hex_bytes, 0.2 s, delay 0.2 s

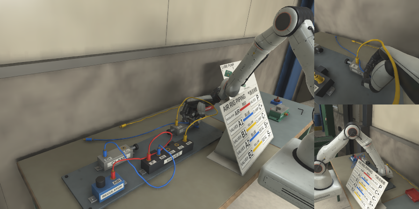R 190 578 1033, -34 85 -40, -76 0 65, 0, tips 24 49 155, 28 66 154, 9 62 96, -14 57 86, -30 57 77. Base. Camera 627, 2 42 91, 100 -5 0

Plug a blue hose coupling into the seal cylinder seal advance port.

8198137AF800800800FFF80080080080080080080180F7DD8038077EF7F980B7E8800800800
